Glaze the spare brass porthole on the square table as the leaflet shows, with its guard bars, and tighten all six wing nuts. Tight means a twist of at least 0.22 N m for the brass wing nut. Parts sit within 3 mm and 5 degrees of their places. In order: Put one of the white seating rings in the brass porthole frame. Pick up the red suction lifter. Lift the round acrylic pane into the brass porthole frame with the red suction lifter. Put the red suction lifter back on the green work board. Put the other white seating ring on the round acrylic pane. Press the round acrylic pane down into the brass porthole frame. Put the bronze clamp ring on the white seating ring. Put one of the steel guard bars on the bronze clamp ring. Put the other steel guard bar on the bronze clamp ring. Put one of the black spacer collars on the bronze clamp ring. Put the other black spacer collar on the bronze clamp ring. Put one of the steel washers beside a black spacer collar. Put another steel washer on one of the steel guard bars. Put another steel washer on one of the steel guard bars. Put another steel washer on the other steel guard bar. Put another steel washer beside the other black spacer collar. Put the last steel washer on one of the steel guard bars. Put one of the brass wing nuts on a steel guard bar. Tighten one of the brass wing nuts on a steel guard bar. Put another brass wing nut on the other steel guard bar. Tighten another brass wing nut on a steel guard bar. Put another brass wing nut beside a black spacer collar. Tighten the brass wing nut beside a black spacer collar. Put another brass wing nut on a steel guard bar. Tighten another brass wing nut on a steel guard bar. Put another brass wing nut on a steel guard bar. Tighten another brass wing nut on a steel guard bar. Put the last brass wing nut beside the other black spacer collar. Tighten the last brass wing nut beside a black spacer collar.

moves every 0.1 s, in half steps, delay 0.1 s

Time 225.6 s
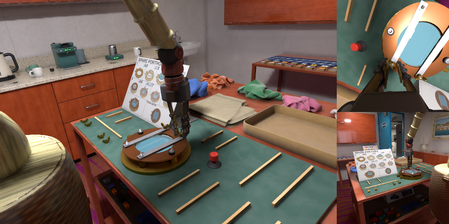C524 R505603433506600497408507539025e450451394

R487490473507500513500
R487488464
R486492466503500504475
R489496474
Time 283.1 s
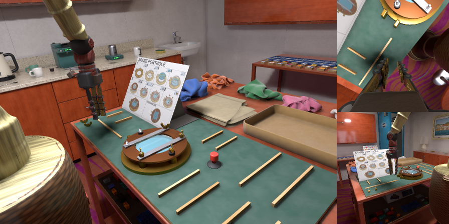C524 R417594469501600498490499401028e405443408

R426526583504434502500
R429530581501436503500
R438532569501442503500
R449532555504452502500
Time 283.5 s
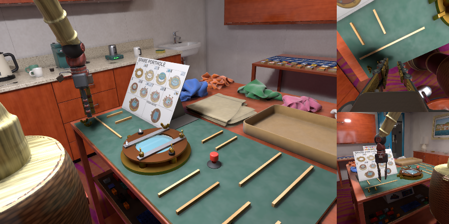C524 R401600488501600498537498407028e398452421

R466526536504466502500
R479518523502478501500
R492508512502488501500
hold
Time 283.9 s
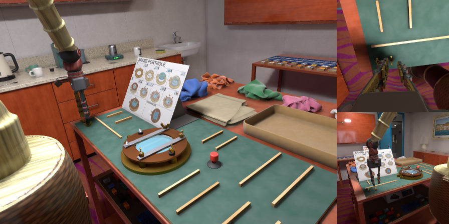C524 R394606495501600499558498418028e395457427

hold
hold
R499510497502502501500
R499526497502504501500
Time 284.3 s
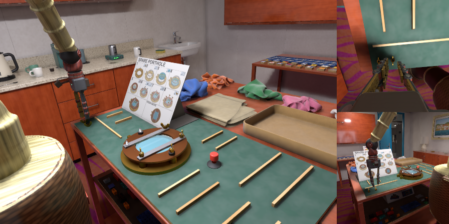C524 R394606495501600500558499419028e396457427

R500540496501506503500
R501544498501506503472
R501536498
R499520497
